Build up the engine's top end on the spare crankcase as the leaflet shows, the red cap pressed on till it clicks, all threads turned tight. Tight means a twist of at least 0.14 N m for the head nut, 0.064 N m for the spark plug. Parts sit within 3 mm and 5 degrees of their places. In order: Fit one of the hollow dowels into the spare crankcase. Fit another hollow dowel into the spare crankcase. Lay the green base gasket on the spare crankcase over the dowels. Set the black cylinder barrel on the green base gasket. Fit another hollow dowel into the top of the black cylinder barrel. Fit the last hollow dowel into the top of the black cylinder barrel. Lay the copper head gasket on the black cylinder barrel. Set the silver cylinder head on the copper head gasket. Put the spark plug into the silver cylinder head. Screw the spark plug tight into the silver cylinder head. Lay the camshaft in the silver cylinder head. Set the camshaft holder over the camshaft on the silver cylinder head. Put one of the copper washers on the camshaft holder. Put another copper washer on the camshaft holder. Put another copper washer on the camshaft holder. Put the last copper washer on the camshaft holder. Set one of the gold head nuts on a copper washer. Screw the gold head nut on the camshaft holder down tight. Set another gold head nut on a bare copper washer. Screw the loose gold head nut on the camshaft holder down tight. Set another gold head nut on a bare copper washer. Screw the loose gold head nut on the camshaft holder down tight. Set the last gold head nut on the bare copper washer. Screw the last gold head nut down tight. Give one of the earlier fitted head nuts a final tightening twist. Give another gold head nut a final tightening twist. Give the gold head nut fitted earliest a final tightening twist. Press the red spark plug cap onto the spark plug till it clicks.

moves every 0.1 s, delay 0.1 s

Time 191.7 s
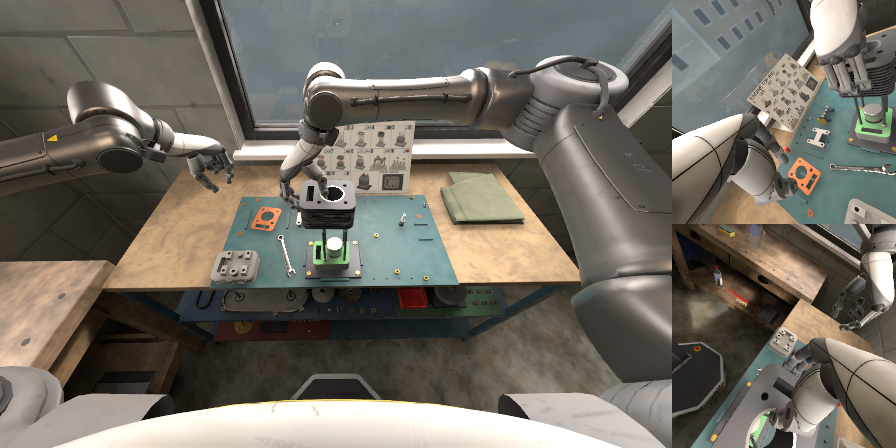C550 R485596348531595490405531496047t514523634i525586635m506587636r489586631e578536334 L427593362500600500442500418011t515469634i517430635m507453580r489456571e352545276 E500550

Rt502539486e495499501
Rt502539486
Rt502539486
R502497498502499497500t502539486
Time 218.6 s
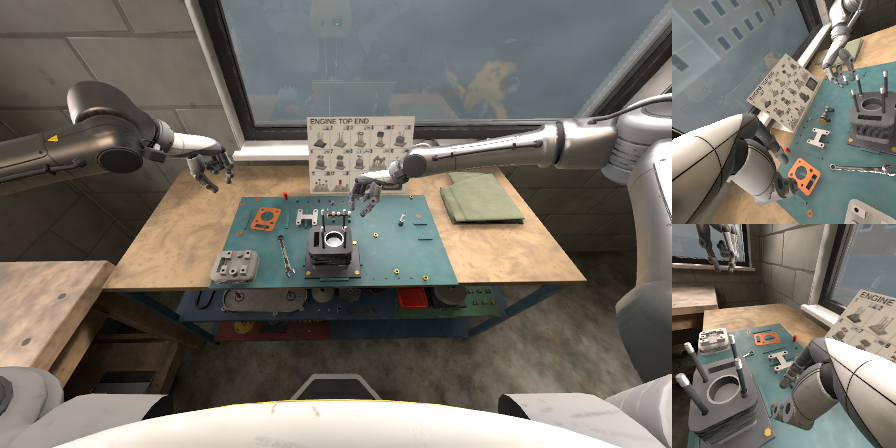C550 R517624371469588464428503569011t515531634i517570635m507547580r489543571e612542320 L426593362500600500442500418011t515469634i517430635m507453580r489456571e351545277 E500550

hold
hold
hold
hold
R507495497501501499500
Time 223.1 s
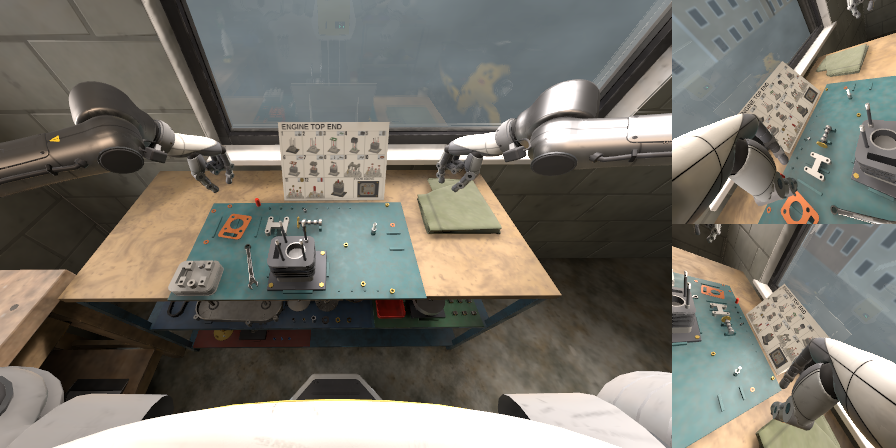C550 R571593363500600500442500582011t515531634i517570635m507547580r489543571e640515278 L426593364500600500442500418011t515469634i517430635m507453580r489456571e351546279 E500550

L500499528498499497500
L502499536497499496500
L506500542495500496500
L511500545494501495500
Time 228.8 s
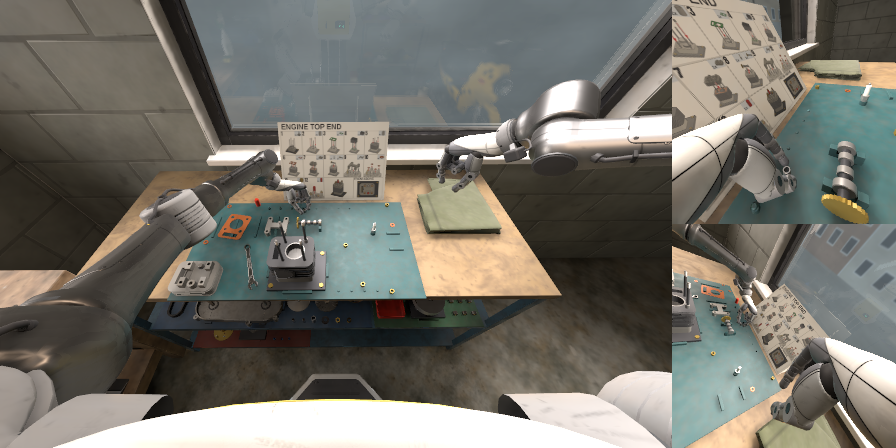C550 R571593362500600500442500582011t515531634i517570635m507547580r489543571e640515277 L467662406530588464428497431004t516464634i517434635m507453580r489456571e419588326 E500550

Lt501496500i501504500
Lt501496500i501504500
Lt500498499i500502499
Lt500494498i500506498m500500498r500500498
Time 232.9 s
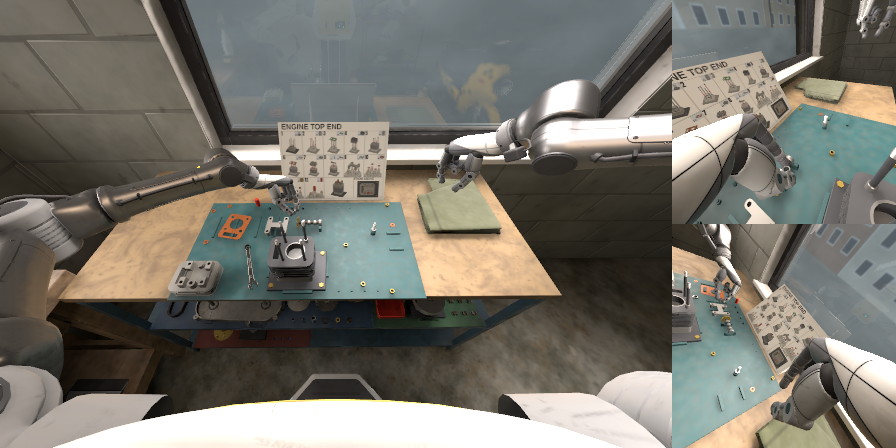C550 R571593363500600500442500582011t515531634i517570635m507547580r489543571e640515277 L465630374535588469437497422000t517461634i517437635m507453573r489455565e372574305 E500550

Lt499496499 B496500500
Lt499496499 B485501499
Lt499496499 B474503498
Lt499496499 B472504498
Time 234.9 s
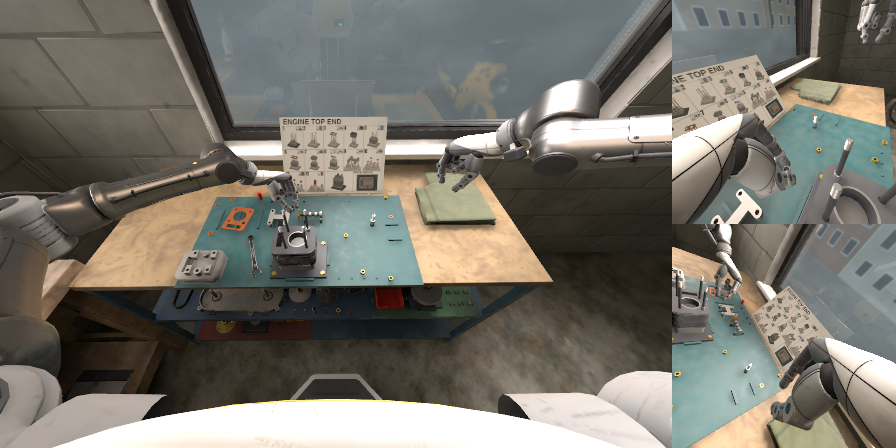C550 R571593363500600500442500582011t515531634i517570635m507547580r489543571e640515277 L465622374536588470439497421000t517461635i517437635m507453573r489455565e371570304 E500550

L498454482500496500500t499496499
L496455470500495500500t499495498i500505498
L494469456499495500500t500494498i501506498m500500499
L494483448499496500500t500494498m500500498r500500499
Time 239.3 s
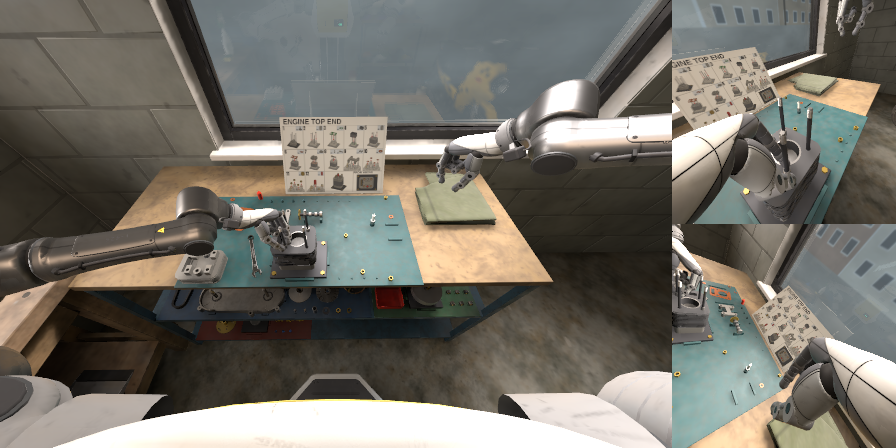C550 R571593363500600500442500582011t515531634i517570635m507547580r489543571e640515278 L462632343539588473448497415002t516463634i517436635m507452573r489455565e357575283 E500550

Lt499506500i499493500m500500501r500500501
Lt499506500m500501503r500501503
Lt499505500i499494500m500502504r500501505
Lm500501504r500501505
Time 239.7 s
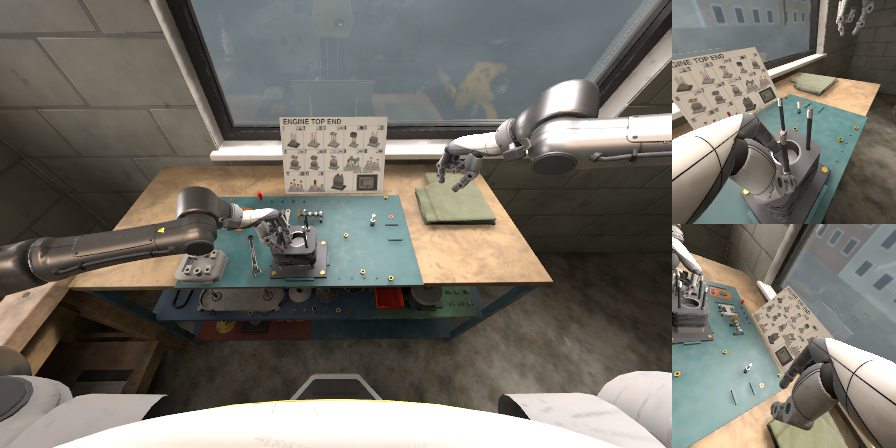C550 R571593363500600500442500582011t515531634i517570635m507547580r489543571e640515278 L462632343539588473448497415010t516468634i517430635m507453575r489456567e357575283 E500550

L497497500i499500500
L493494503i500501500m499500502
L487491508m499500502
L480489513i500501500r500500501
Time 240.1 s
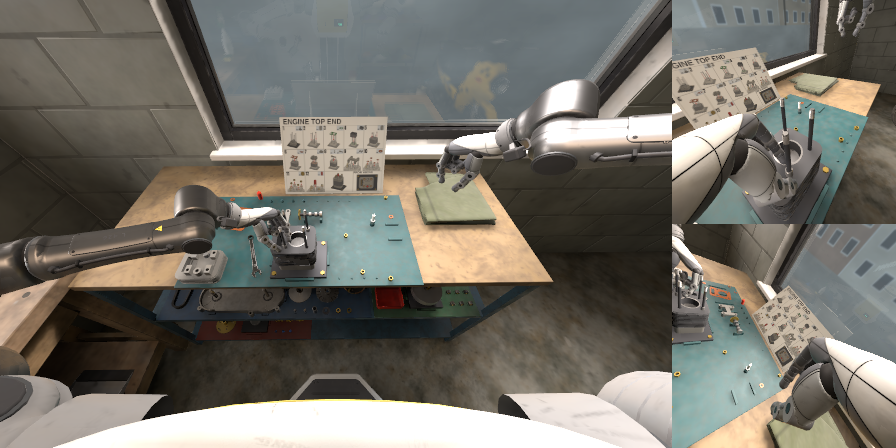C550 R571593363500600500442500582011t515531634i517570635m507547580r489543571e640515278 L460630344539588473448497415012t515469634i516429635m507454578r489456571e356572283 E500550

L475488516m500499502
L474487517
L478489515
L484492510
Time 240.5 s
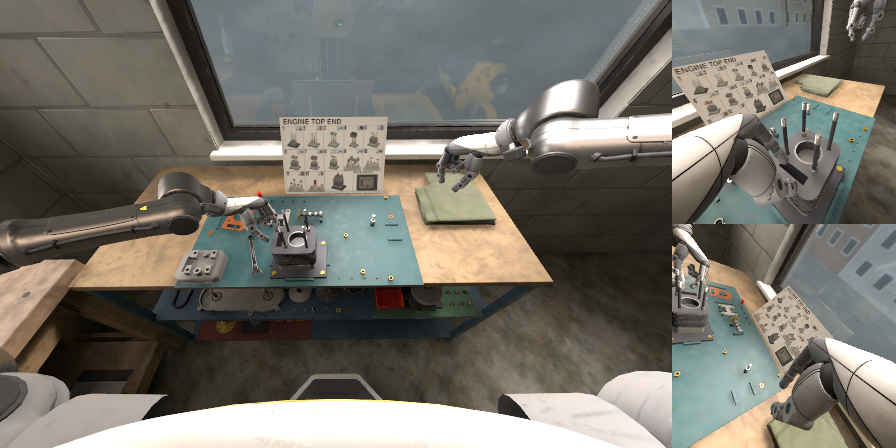C550 R571593363500600500442500582011t515531634i517570635m507547580r489543571e640515278 L450625351539588473448497415012t515469634i516429635m507453580r489456571e354563282 E500550

L491495505
hold
hold
hold
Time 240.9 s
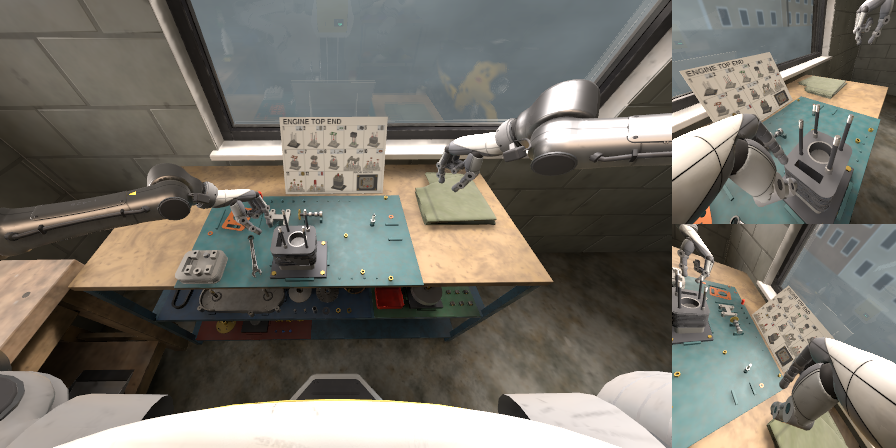C550 R571593363500600500442500582011t515531634i517570635m507547580r489543571e640515278 L447624354539588473448497415012t515469634i516429635m507453580r489456571e354561282 E500550

hold
hold
L500500498
hold
L500500498
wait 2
L500493499
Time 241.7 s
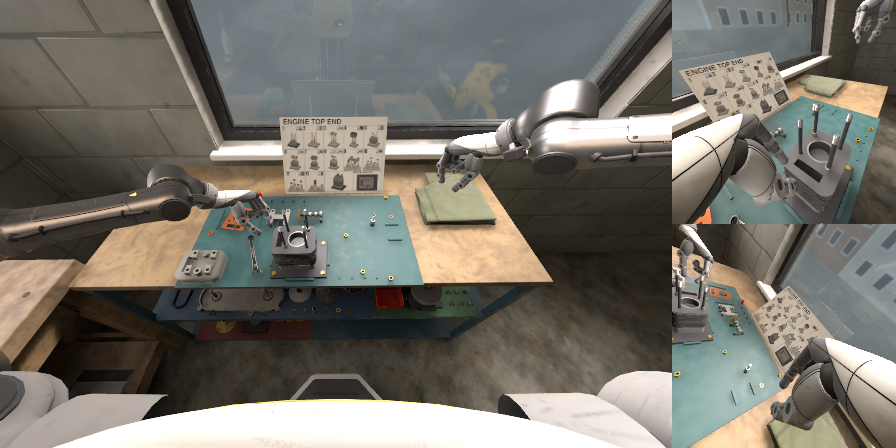C550 R571593363500600500442500582011t515531634i517570635m507547580r489543571e640515278 L447624353539588473448497415012t515469634i516429635m507453580r489456571e354561282 E500550

L500484499
L500472499
L500462499e498477500
L500457499
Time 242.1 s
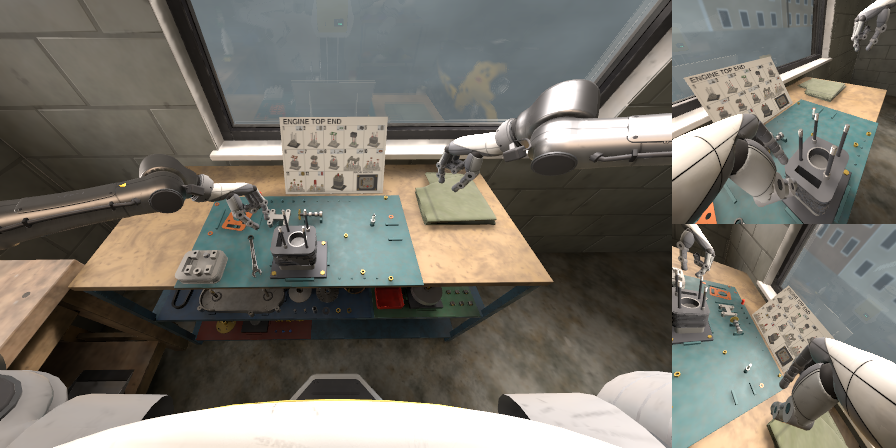C550 R571593363500600500442500582011t515531634i517570635m507547580r489543571e640515278 L447614353539588473448497414012t515469634i516429635m507453580r489456571e353555281 E500550

L500459499
L500468499
L501478499500500500500
L500489499
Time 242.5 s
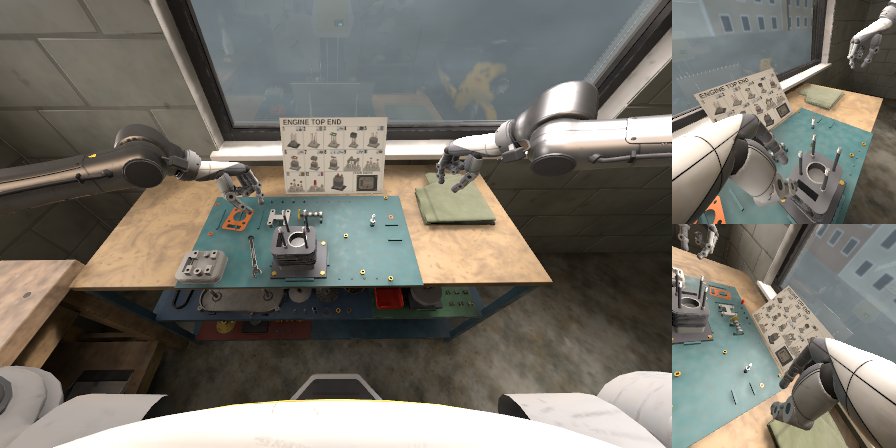C550 R571593363500600500442500582011t515531634i517570635m507547580r489543571e640515278 L447601353539588474448497414012t515469634i516429635m507453580r489456571e352548281 E500550

L500496499
hold
hold
B500504500
B500516500
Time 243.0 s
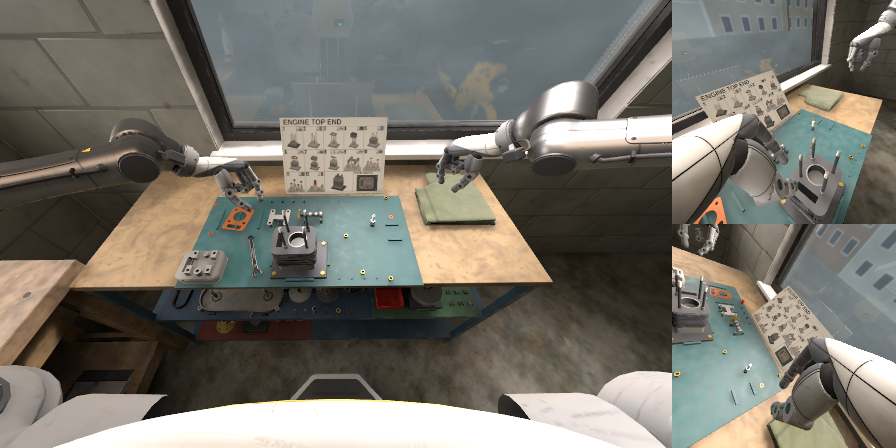C550 R571593363500600500442500582011t515531634i517570635m507547580r489543571e640515278 L447600353539588473448497414012t515469634i516429635m507453580r489456571e352548281 E500550

B500532499
B500545499
B500551500
B500549500
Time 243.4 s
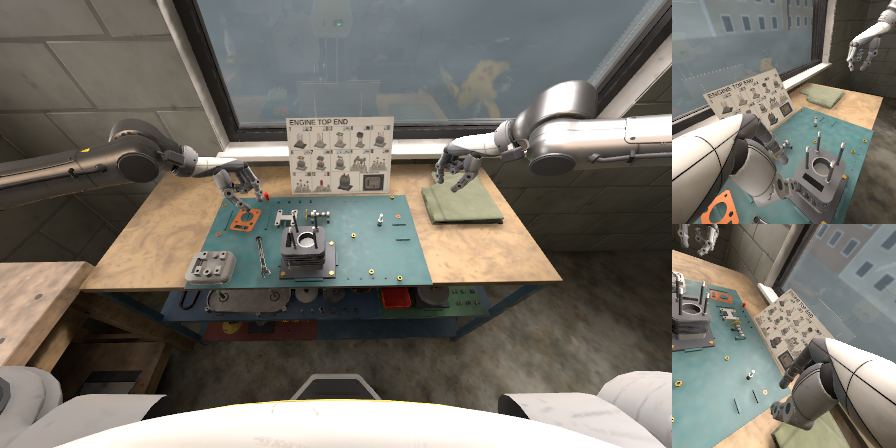C550 R569593363500600500442500582011t515531634i517570635m507547580r489543571e636515278 L445600353539588474448497414012t515469634i516429635m507453580r489456571e348548280 E500550

B500539500
B500524500
hold
hold
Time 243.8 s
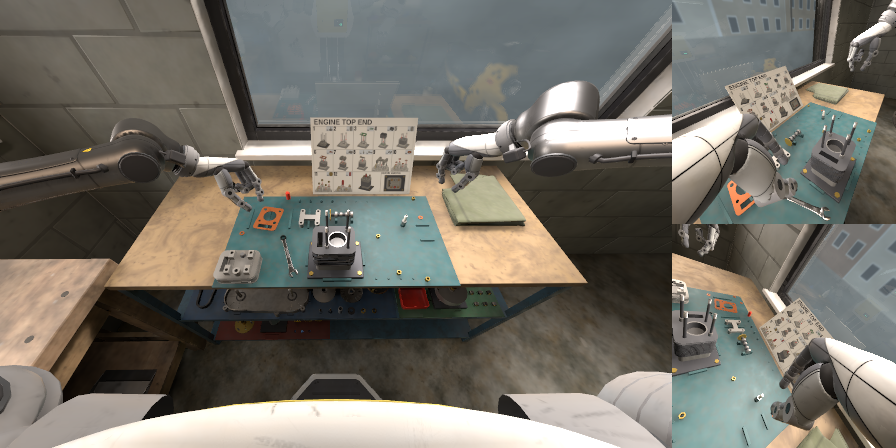C550 R572593363501600500442501582011t515531634i517570635m507547580r489543571e644515277 L448600353540588473448497414012t515469634i516429635m507453580r489456571e356548281 E500550

hold
hold
hold
hold
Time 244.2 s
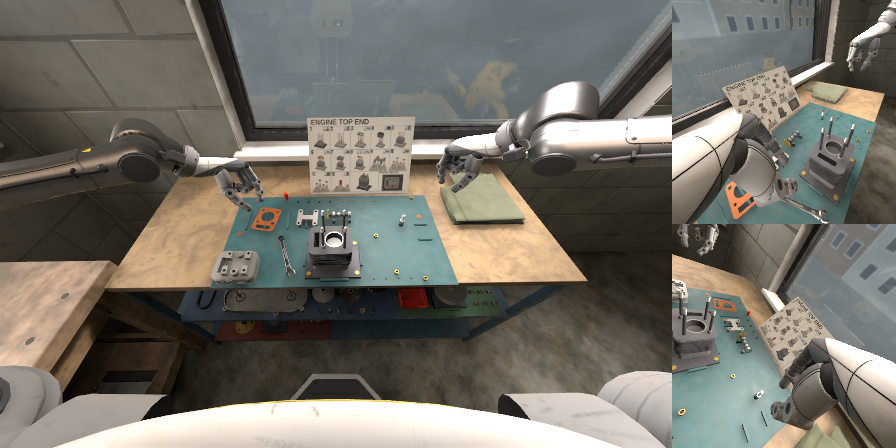C550 R570594363500600500442500582011t515531634i517570635m507547580r489543571e639515278 L446600353539588473448497414012t515469634i516429635m507453580r489456571e351548281 E500550

hold
hold
hold
hold
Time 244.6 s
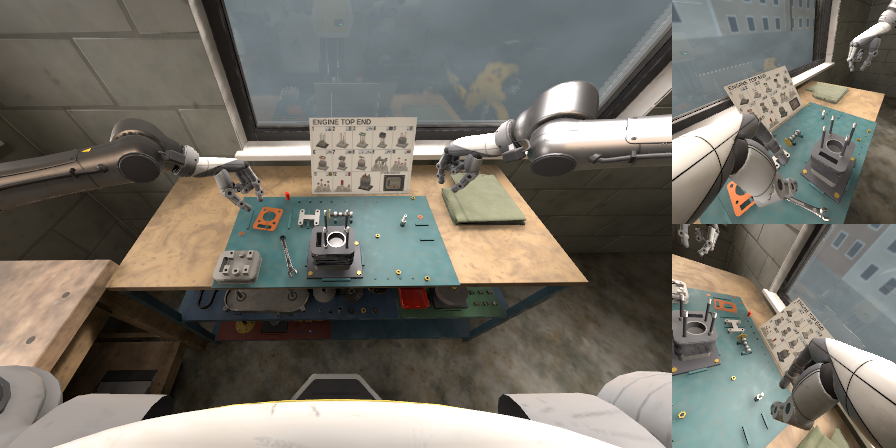C550 R571593363500600500442500582011t515531634i517570635m507547580r489543571e640515278 L447600353539588473448497414012t515469634i516429635m507453580r489456571e352548281 E500550

hold
Lt499503501i499495501
Lt497515503i499482503
Lt495529501i499470501
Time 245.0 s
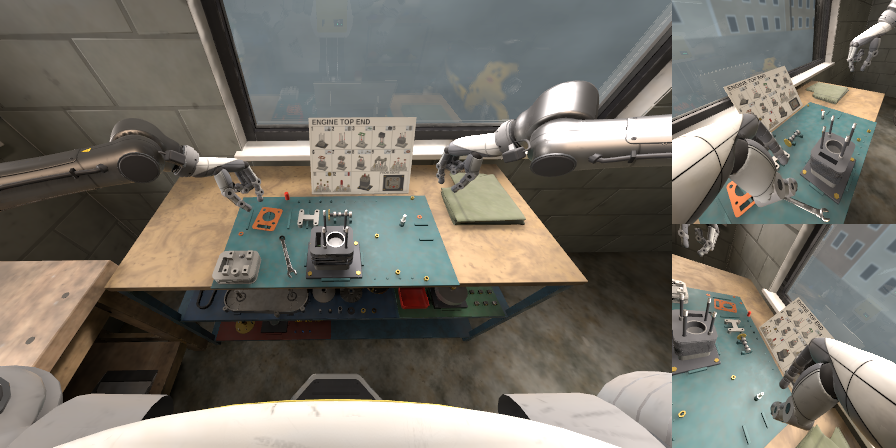C550 R571593363500600500442500582011t515531634i517570635m507547580r489543571e640515278 L447600353539588473448497414015t515471635i516427636m507453580r489456571e353548281 E500550

Lt494535498i500469498
Lt496527496i501476496
hold
Li501494499
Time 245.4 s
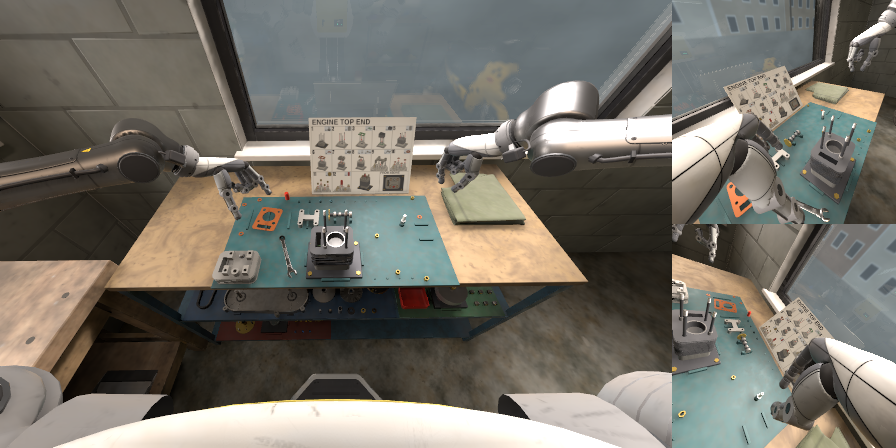C550 R571593363500600500442500582011t515531634i517570635m507547580r489543571e640515278 L447600353539588473448497414068t509507634i516391635m507453580r489456571e352548281 E500550

hold
Lt500501500
hold
L500500499t501495501i500501500
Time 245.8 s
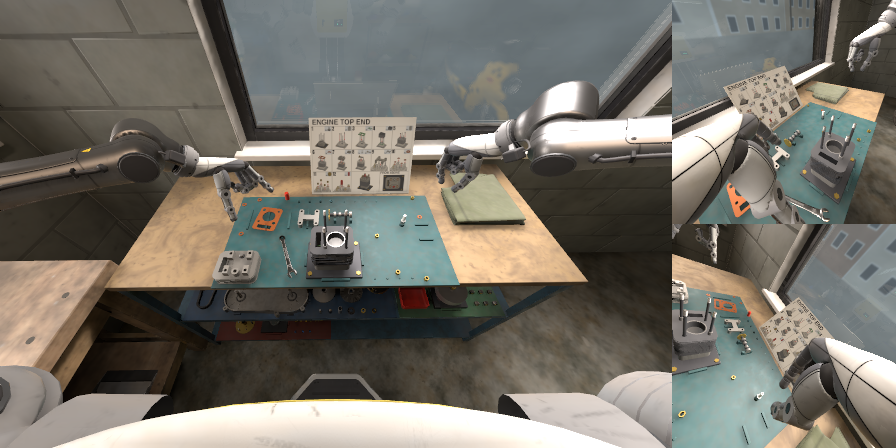C550 R571593363500600500442500582011t515531634i517570635m507547580r489543571e640515278 L447600353539588473448497414074t509510633i516388634m507453580r489456571e352548281 E500550

L498504503501503501500t501492501i500504501
L496510508502506502500t502489501i500507501
L494519516503512504500t502489500i500510501
L491527524505517506500t502489499i500511500
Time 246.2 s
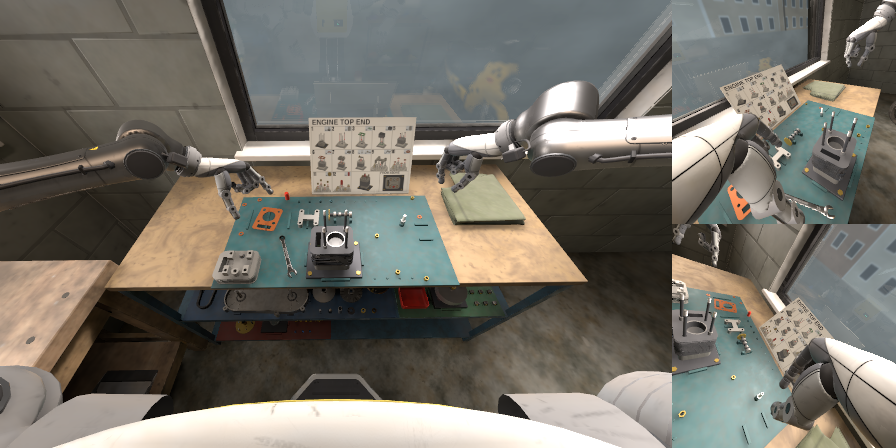C550 R571593363500600500442500582011t515531634i517570635m507547580r489543571e640515278 L445605357534590472441497420058t510499634i517396636m507453580r489456571e354551285 E500550

L488534530507521507500t502490496i500511499
L487538533509523507500t502490492i499510495
L486540533510524507500t503490490i500510492
L486540533511524507500t502490492i500510490
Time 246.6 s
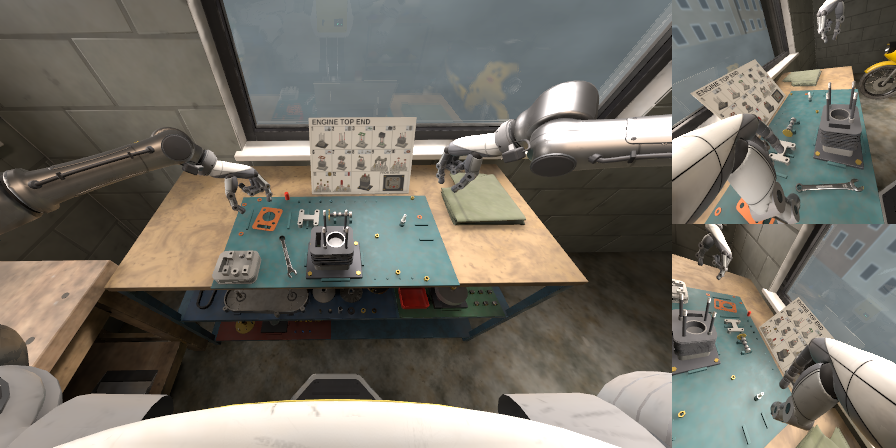C550 R571593363500600500442500582011t515531634i517570635m507547580r489543571e640515277 L439621371516595475418499443037t513485627i516411631m507453580r489456571e363563297 E500550

L485540532512524506500t502490495i501510492
L485540533512525505500t502492498i501510496
L484540533512525504500i501510499
L484540533512524503500i500505500
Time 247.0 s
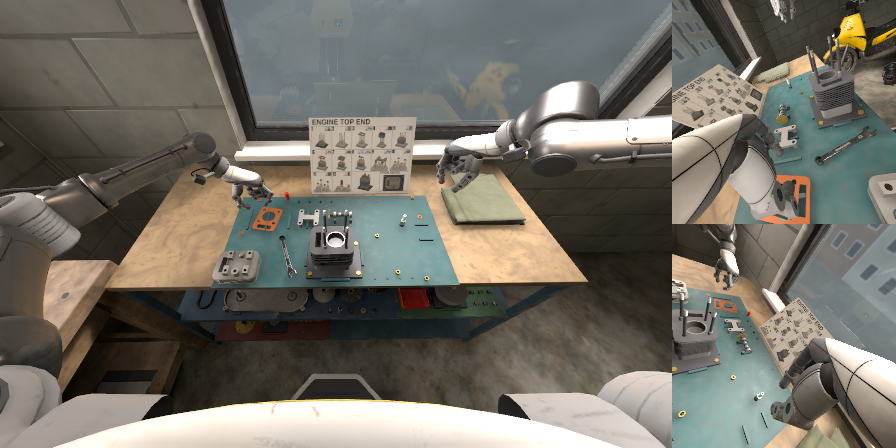C550 R571593363500600500442500582011t515531634i517570635m507547580r489543571e640515277 L432639386503599487403500476021t516475622i517423624m507453580r489456571e376574309 E500550

L485538530512522502500t500498500i500505500
L487533527511520501500t500497500i500502500
L490524520508515501500t499503500i500504499
L493515512506510501500t500499499i501506498m500500497r500500498
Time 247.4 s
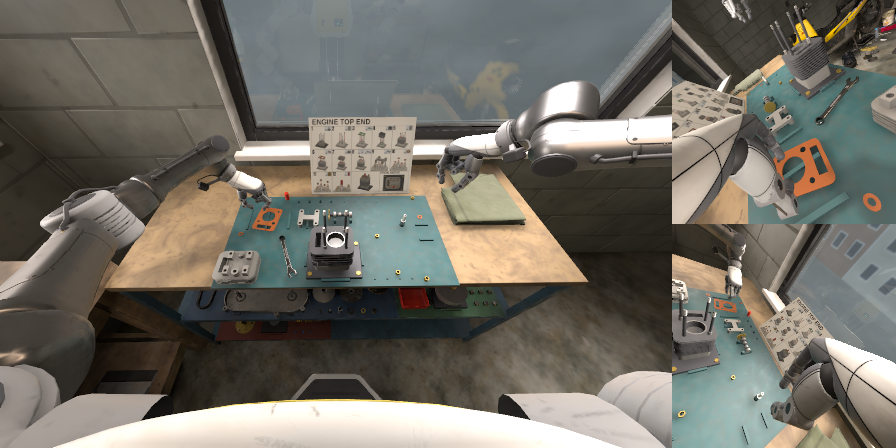C550 R571593362500600500442500582011t515531634i517570635m507547580r489543571e640515277 L426653398502600500400502505017t516473622i518427624m507453580r489456571e393581319 E500550

L496506506504505502500t500498500i500501500m500500499r501500500
Li500501500
Lt500494499i500503499m500500498r500500498
Lt500499500i500498500m500500501r500500501
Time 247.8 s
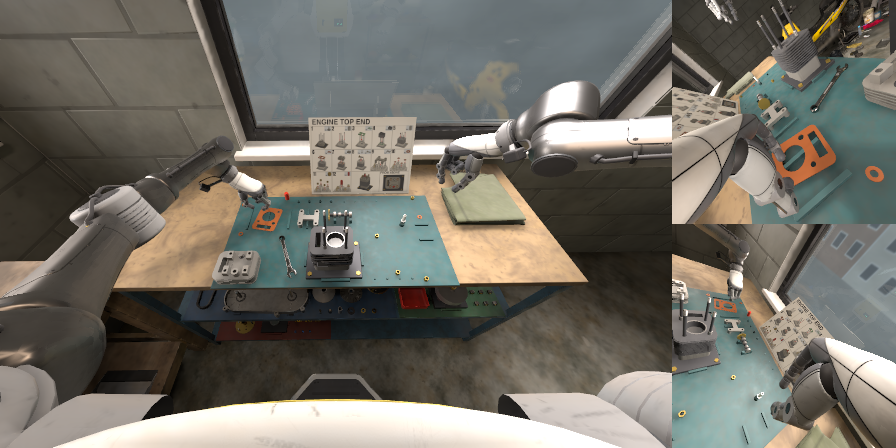C550 R571593362500600500442500582011t515531634i517570635m507547580r489543571e640515277 L425655400501600503400500510013t516471622i518430623m507453579r490456571e397581321 E500550

L499499498500500500500r500500501
hold
L503498498500501500500
L510498496500503499500
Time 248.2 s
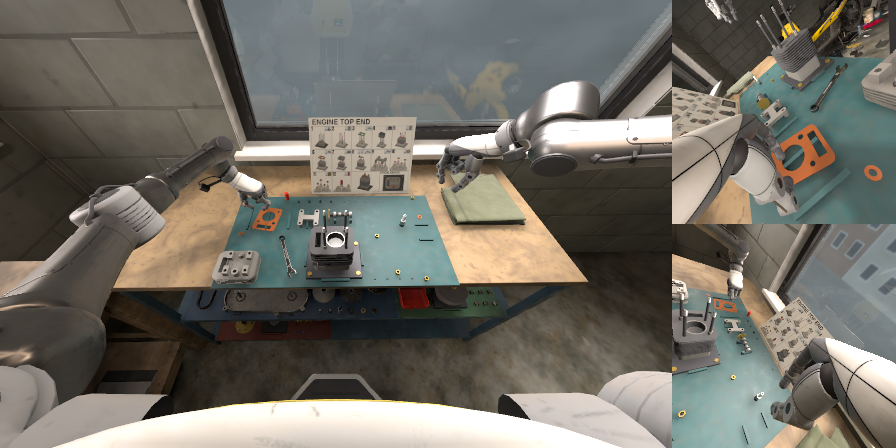C550 R571593362500600500442500582011t515531634i517570635m507547580r489543571e640515277 L425655400501600503401500510014t516471622i518428623m507453580r490456572e397581321 E500550

L519497492499506499500e510498507
L529497489498509498500
L531496489498510498500
L525497491498508499500
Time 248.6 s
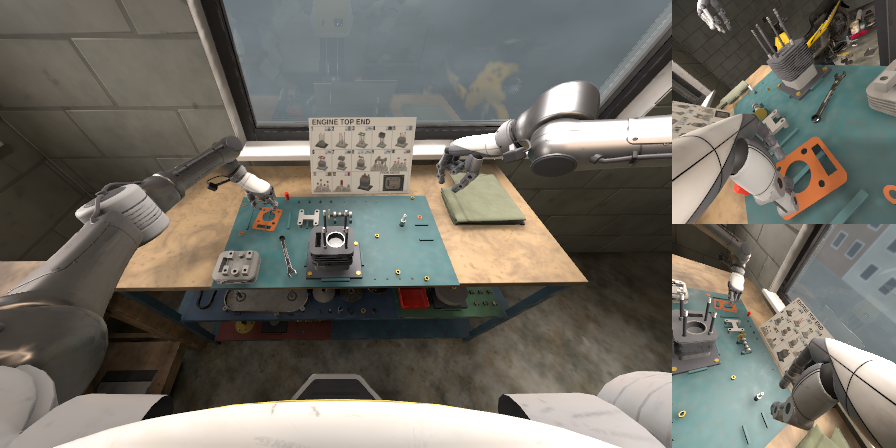C550 R571593362500600500442500582011t515531634i517570635m507547580r489543571e640515277 L436654397503600501402503522014t516471622i518428623m507453580r490456572e400581322 E500550

L515498494498505499500
L507499496
hold
hold
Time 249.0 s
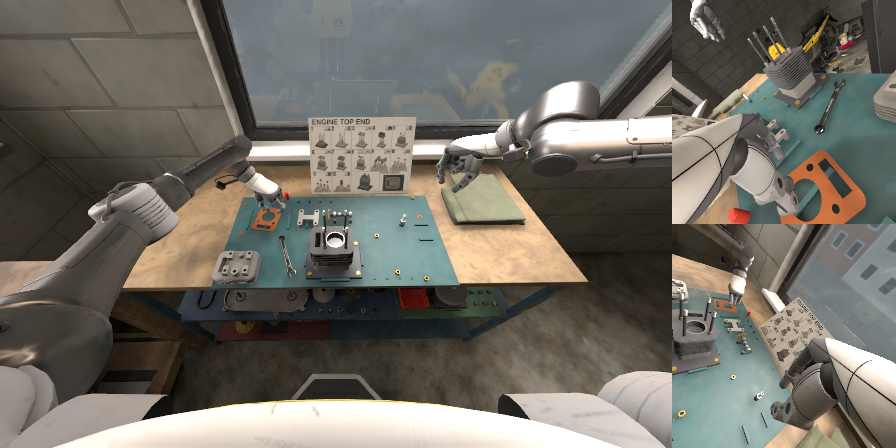C550 R571593362500600500442500582011t515531634i517570635m507547580r489543571e640515277 L440654395504600499403504526014t516471622i518428623m507453580r490456572e403582323 E500550

hold
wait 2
L499498498
hold
hold
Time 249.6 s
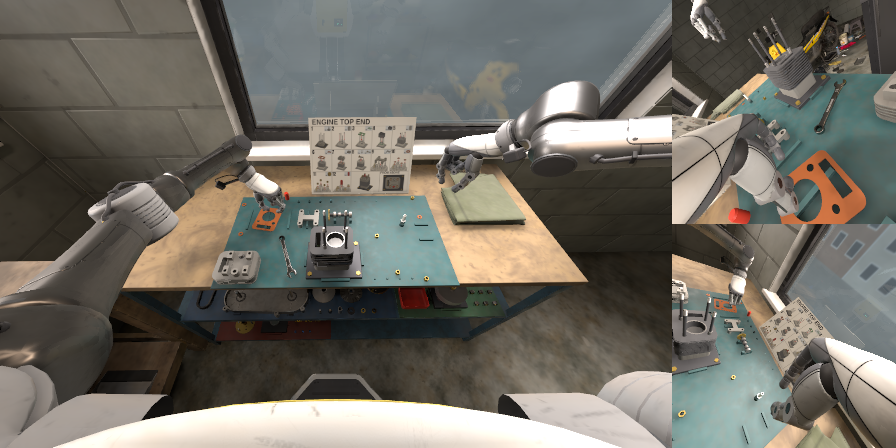C550 R571593362500600500442500582011t515531634i517570635m507547580r489543571e640515277 L440654395504600499403504526014t516471622i518428623m507453580r490456572e402582323 E500550

hold
L500503496
L500509494
L500515492501500501500
L501519492
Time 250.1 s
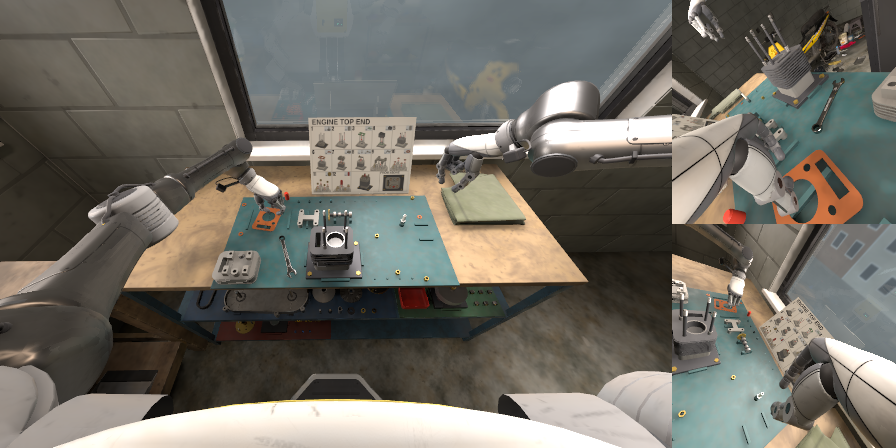C550 R571593362500600500442500582011t515531634i517570635m507547580r489543571e640515277 L440658394503600499403503526014t516471622i518428623m507453580r490456572e402584322 E500550

L501516494
L500512497
L500506498
L500501498
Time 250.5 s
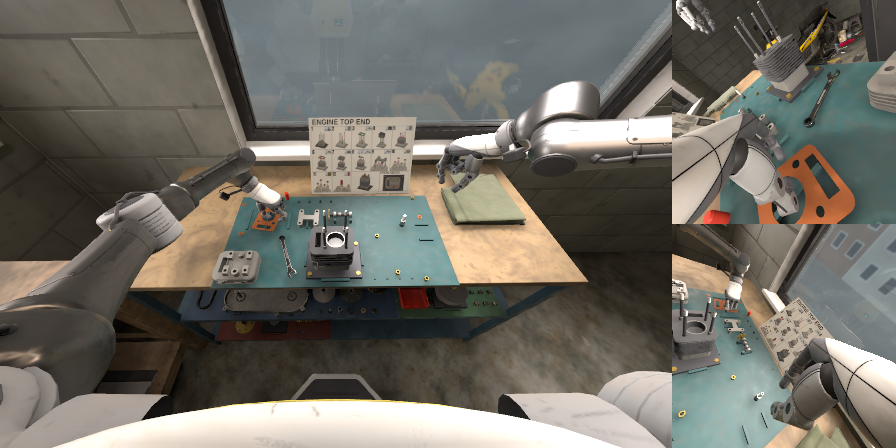C550 R571593362500600500442500582011t515531634i517570635m507547580r489543571e640515277 L441664393503600499403503526014t516471622i518428623m507453580r490456572e404587322 E500550

hold
hold
Lt500497501i500503501
Lt501496501i500504501
Li500505500
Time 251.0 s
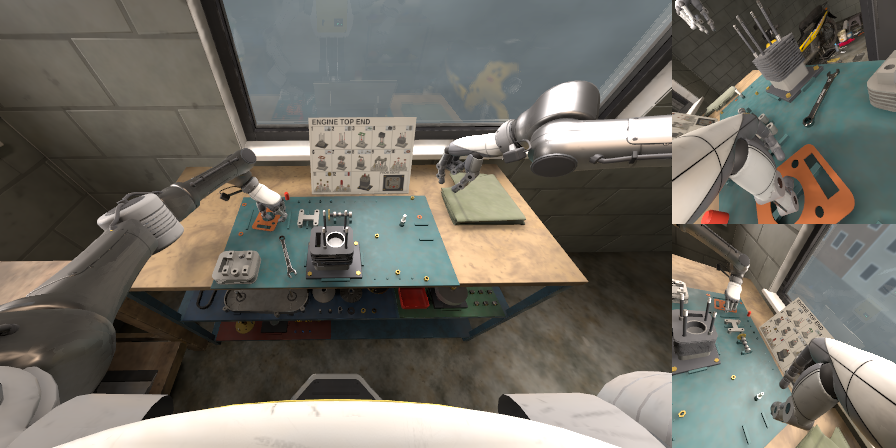C550 R571593362500600500442500582011t515531634i517570635m507547580r489543571e640515277 L441664393503600499403503526011t516469623i518430624m507453580r490456572e403587322 E500550

Lt501495500i501506500
Lt501494500i501506500
Lt501494500i501505500
Lt501494499i500501499
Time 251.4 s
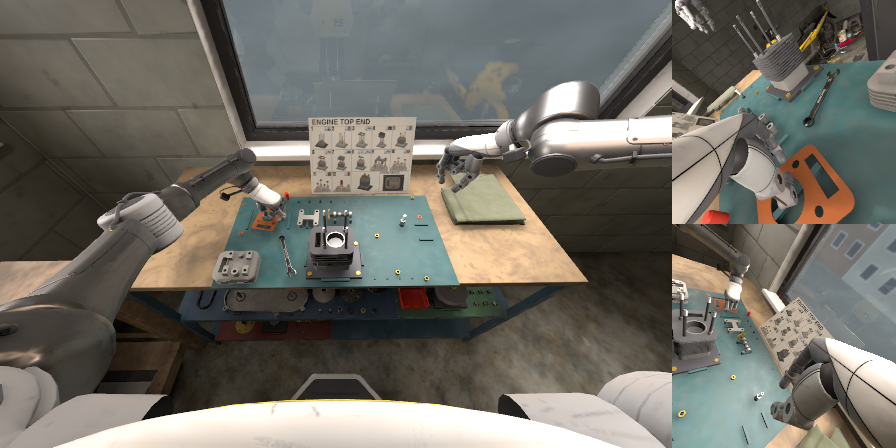C550 R571593362500600500442500582011t515531634i517570635m507547580r489543571e640515277 L441664393503600500403503526004t517464623i519434625m507453580r490456572e403587322 E500550

Lt501493499
Lt501489496i502513494m500500499r500500498
Lt502480491i504523488m500500497r500500497
Lt503473486i506531481
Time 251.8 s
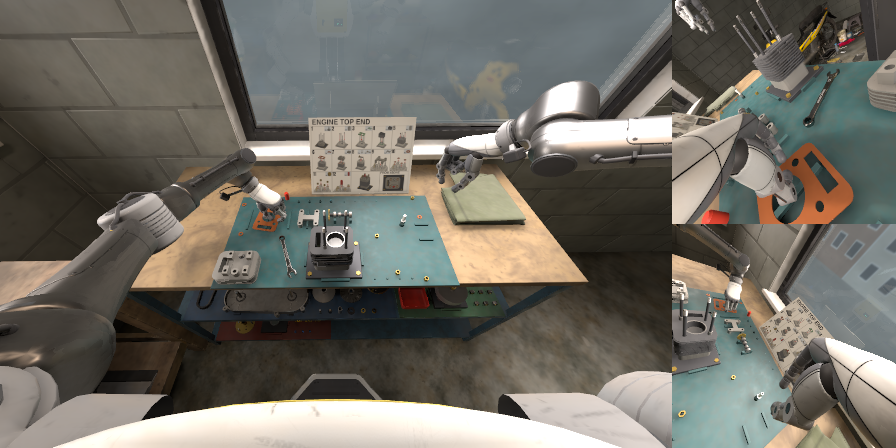C550 R571593362500600500442500582011t515531634i517570635m507547580r489543571e640515277 L441664393503600499403503526003t517462623i519433625m507453579r490456570e403587322 E500550

Lt503473486m500500496r500500497
Lt503473486m500500497r500500497
Lt503472486m500500497r500500497
Lt503472486m500500497r500500497
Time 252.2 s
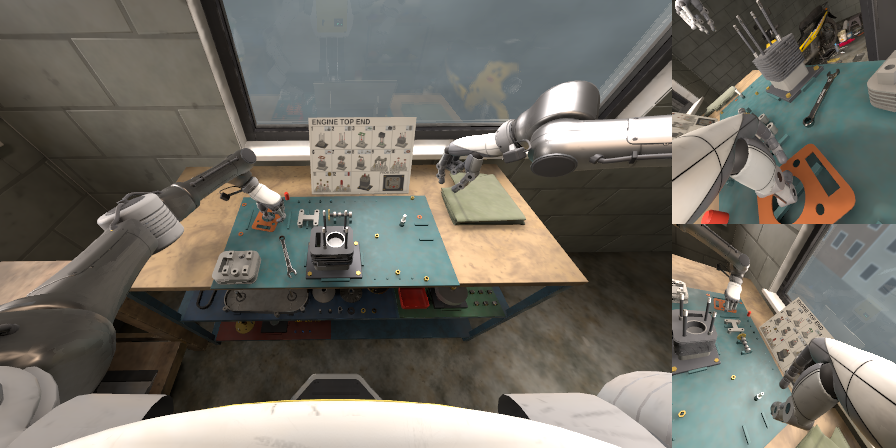C550 R571593362500600500442500582011t515531634i517570635m507547580r489543571e640515277 L441664393503600499403503526003t517463623i519434625m507453574r490456566e404587322 E500550

Lt503472486m500500497r500500497
Lt503471485m500500497r500499497
L500497498t503471485m500500497r500499497
L500494498t503471485m500500497
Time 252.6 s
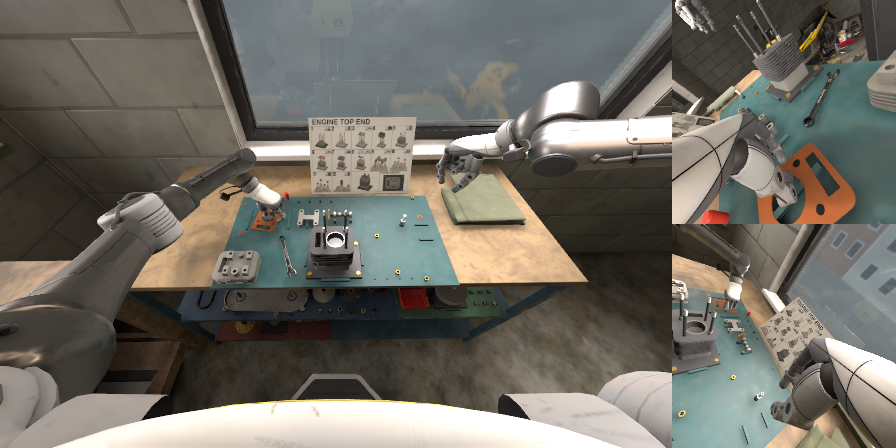C550 R571593362500600500442500582011t515531634i517570635m507547580r489543571e640515277 L441663393503600499403503526003t517463623i519434625m507453571r490455563e403587322 E500550

L499490498t503471485m500499497r499499498
L499486499t502477489i504524485r499499498
L502481496500502500500t502482493i503519490m500499498e496490502
L506475491500506500500t501486495i502515493m500499498r500499498e492487501
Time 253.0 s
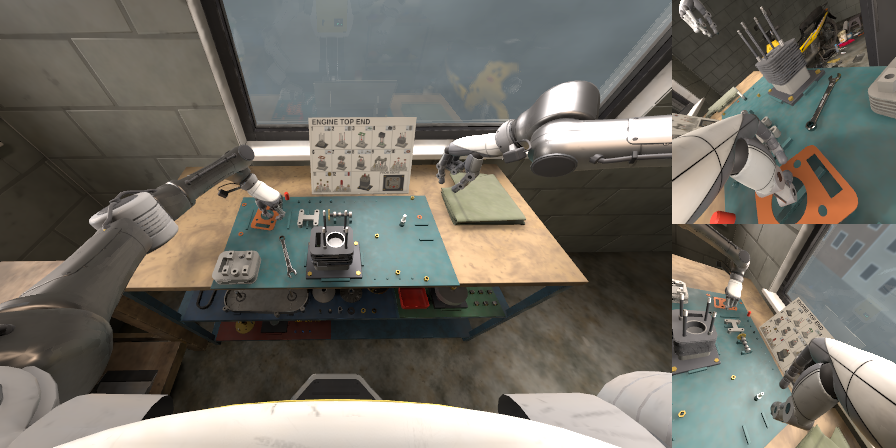C550 R571593362500600500442500582011t515531634i517570635m507547580r489543571e640515277 L441658392503600499404503527003t517463623i519435625m507452568r489454560e400584321 E500550

L509470484500510500500t502484493i503517491m500499499r500499499
L513467478500514499500t502481492i504520489r500499500
L516466474499517500500t503478490i504522487m500500501
L518466473499518500500t503476488i503525484
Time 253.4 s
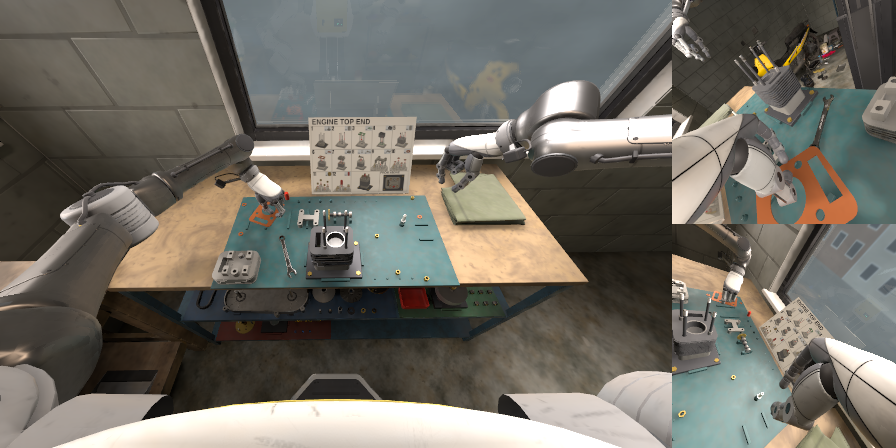C550 R571593362500600500442500582011t515531634i517570635m507547580r489543571e640515277 L446645384503600499411503545003t517462623i520435625m507451567r489453560e394579320 E500550

L518466473499519500500t503473486i504527482
L518466473499519499500t503472486i506528482e500484505
L517466474499518499500t503472486
L517465474499518500500t503472486
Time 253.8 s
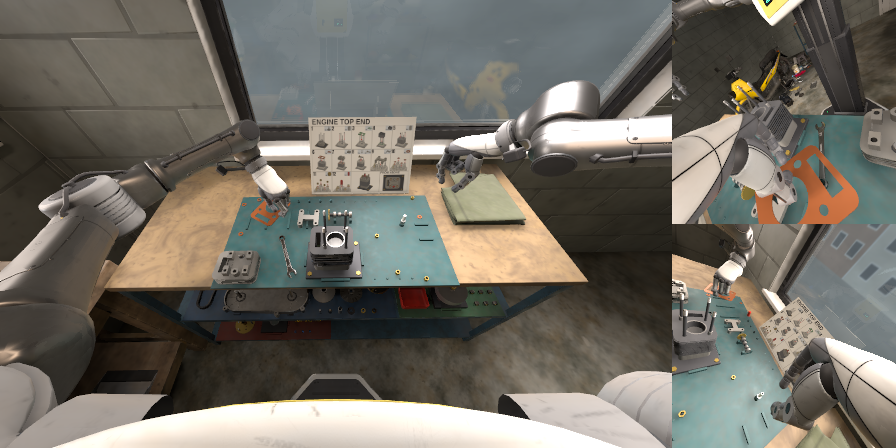C550 R571593362500600500442500582011t515531634i517570635m507547580r489543571e640515277 L454631374503600499426503567003t517462623i519435625m507451567r489453560e391573320 E500550

L518466473499519500500t504472486
L518466473499519500500t504472485
L519467473499518500500t504472485
L521468473499519500500t504472485
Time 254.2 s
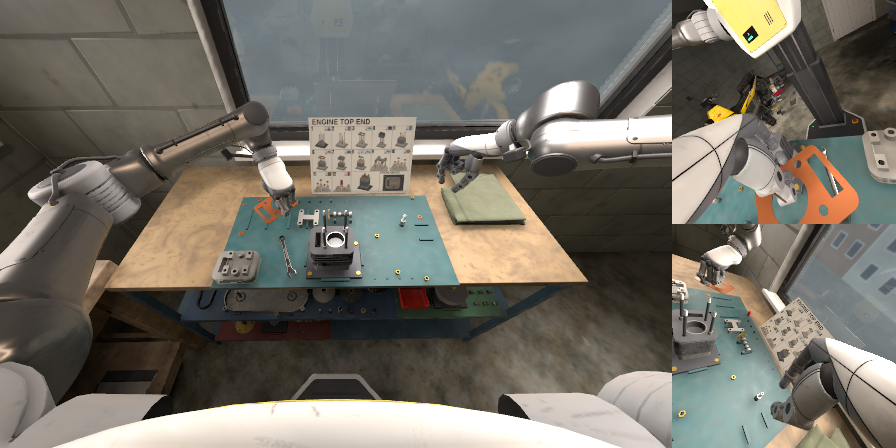C550 R571593362500600500442500582011t515531634i517570635m507547580r489543571e640515277 L462616361502600498449502586003t517462623i519435625m507451567r489453560e392567323 E500550

L524470474499520500500t504472486
L528473475499520500500t504472486e522479515
L532477475499520500500t504472486e527475517
L536482477499520500500t504472485e532476517
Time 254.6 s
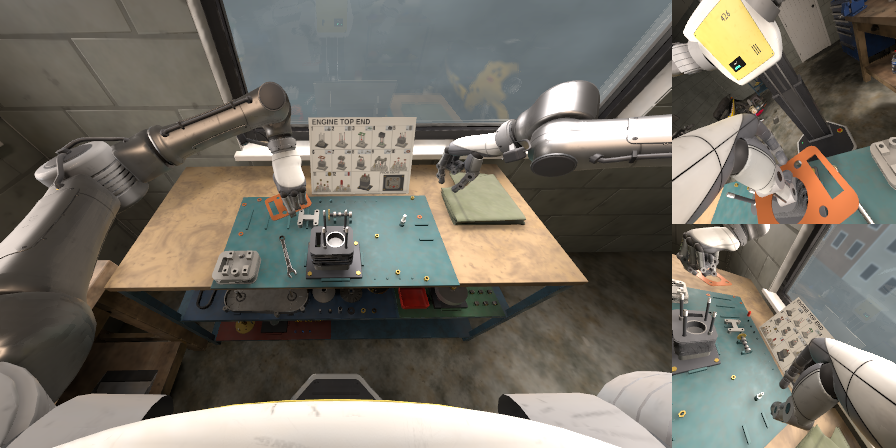C550 R571593362500600500442500582011t515531634i517570635m507547580r489543571e640515277 L473607352501600498473503596003t517462623i519435625m507451567r489453560e400559328 E500550

L538488479499519500500t504472485e538480517
L540492481499518500500t504472485e543486516
L538497483500517499500t504472486e541485513
Re499502503 L532500486500514499500t504472486e537487511
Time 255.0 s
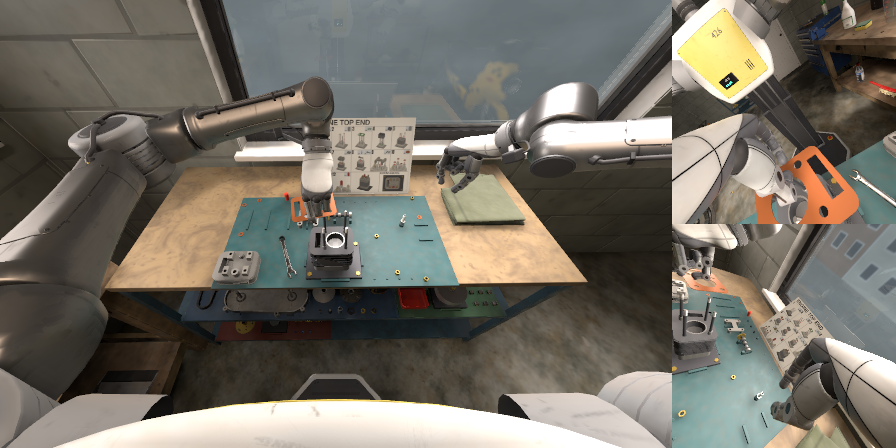C550 R571594362500600500442500582011t515531634i517570635m507547580r489543571e640516278 L489605344500600496500504600003t517462623i519435625m507451567r489453560e416553334 E500550

L522502490500510499500t504472486e526496506
L510507494500505500500t504472486e515504503
L502507498t504472485
Lt504472485
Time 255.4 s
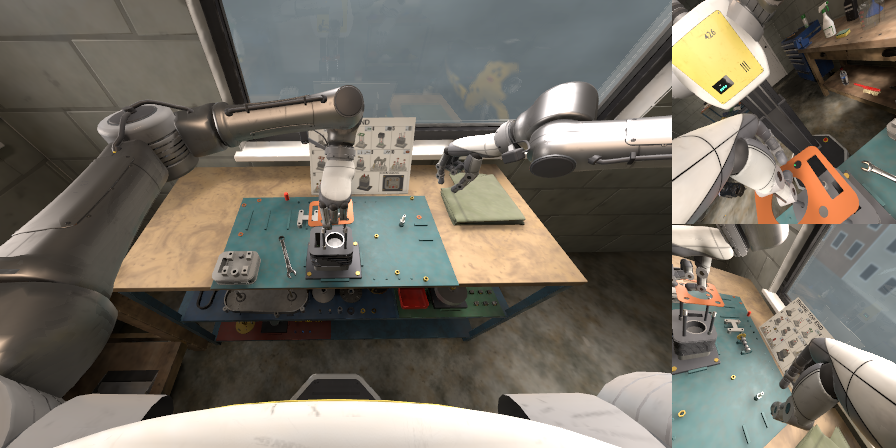C550 R570593362500600500442500582011t515531634i517570635m507547580r489543571e640515277 L496606342499600496509504600003t517462623i519435625m507451567r489453560e423551336 E500550

L499500499500500499500t504472486
Lt504472486
Lt504472486
L499500498t504472486
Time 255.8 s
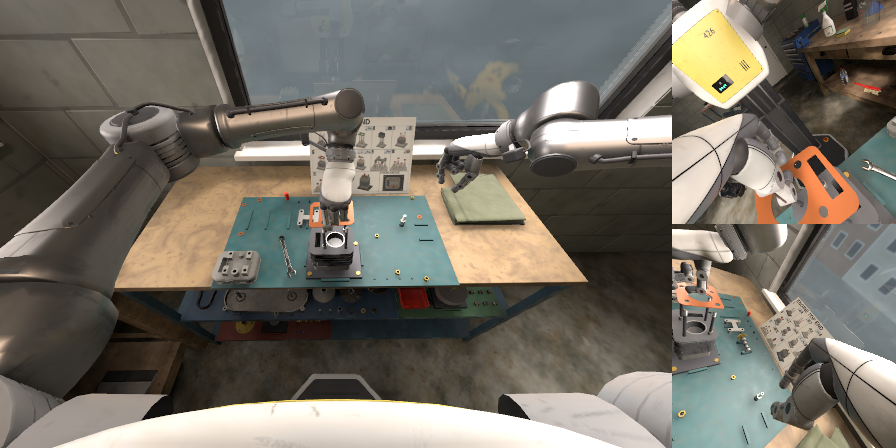C550 R570593362500600500442500582011t515531634i517570635m507547580r489543571e640515277 L496607342500600496509504600003t517462623i519435625m507451567r489453560e423551336 E500550

L498501498501500501500t504472486
L498504498501500502500t504472486
L498506498500500503500t504472485
L498507499500500503500t504472485
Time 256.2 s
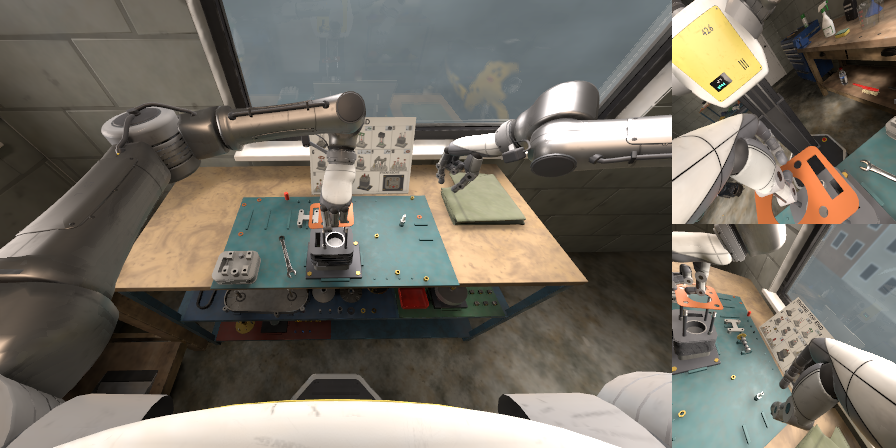C550 R570593362500600500442500582011t515531634i517570635m507547580r489543571e640515277 L496609341497600496509504600003t517462623i519435625m507451567r489453560e424552336 E500550

L498506499t504472486
L499504499t504472486
Lt504472486
Lt504472486
